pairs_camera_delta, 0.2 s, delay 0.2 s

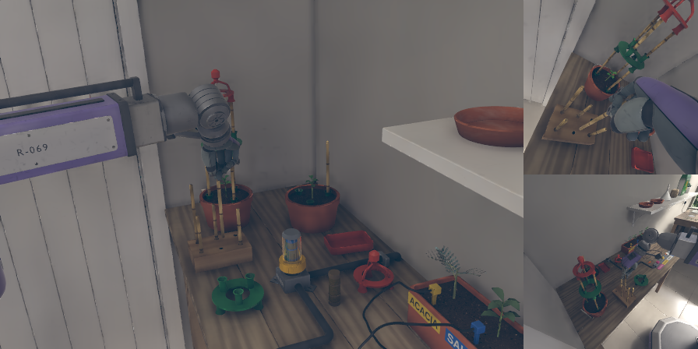R -101 16 1111, 5 93 37, 3 -37 93, 0, tips 25 70 89, 21 93 122, 7 33 99, -8 26 81, -18 28 71. Base. Camera 639, -5 -93 -37

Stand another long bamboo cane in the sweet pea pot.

position x=+53 y=-58 z=+63 rotation rx=+0.5 ry=-0.1 rz=+0.1 thumb thumb_x=-1 thumb_y=+1 thumb_z=-1 index index_x=+0 index_y=+0 index_z=+0 middle middle_x=+0 middle_y=-1 middle_z=-1 ring ring_x=+0 ring_y=+0 ring_z=+0 little little_x=+1 little_y=+0 little_z=+0 | base forward=+0 left=+0 turn_left=+0.0
